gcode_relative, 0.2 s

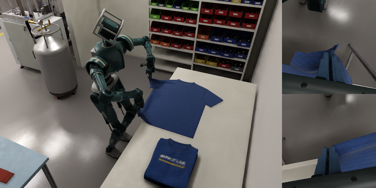R 382 -195 845, -1 0 -100, 0 100 0, 4. L 287 265 873, 0 -1 -100, -1 100 -1, 4. Base. Camera 1020 -1417 2156, -35 70 -63, 90 43 -3

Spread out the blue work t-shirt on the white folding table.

T1 G91 G1 X0.0 Y0.0 Z0.0 A0.0 B0.0 C0.0 S1.8
T2 G91 G1 X0.0 Y0.0 Z0.0 A0.0 B0.0 C0.0 S2.3
